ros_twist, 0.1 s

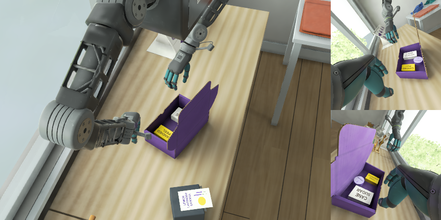R 40 -86 176, -4 15 -99, 28 95 13, 46, tips 15 16 124, 21 77 125, 4 77 125, -13 78 122. L 62 233 216, 2 -9 -100, -40 91 -9, 45, tips 15 -17 125, 21 -77 126, 4 -77 125, -12 -78 122. Base. Camera -456 952 1455, 30 -55 -78, -89 -45 -2

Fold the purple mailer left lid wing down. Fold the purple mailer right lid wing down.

right_twist: {linear: {x: 0.000, y: 0.000, z: 0.000}, angular: {x: 0.00, y: 0.00, z: 0.00}}
right_gripper: {position: 0.046}
right_thumb: {thumb_x: 0.000, thumb_y: 0.000, thumb_z: 0.000}
right_index: {index_x: 0.000, index_y: 0.000, index_z: 0.000}
right_middle: {middle_x: 0.000, middle_y: 0.000, middle_z: 0.000}
right_ring: {ring_x: 0.000, ring_y: 0.000, ring_z: 0.000}
left_twist: {linear: {x: 0.000, y: 0.000, z: 0.000}, angular: {x: 0.00, y: 0.00, z: 0.00}}
left_gripper: {position: 0.046}
left_thumb: {thumb_x: 0.000, thumb_y: 0.000, thumb_z: 0.000}
left_index: {index_x: 0.000, index_y: 0.000, index_z: 0.000}
left_middle: {middle_x: 0.000, middle_y: 0.000, middle_z: 0.000}
left_ring: {ring_x: 0.000, ring_y: 0.000, ring_z: 0.000}
cmd_vel: {linear: {x: 0.006, y: 0.007}, angular: {z: 0.53}}
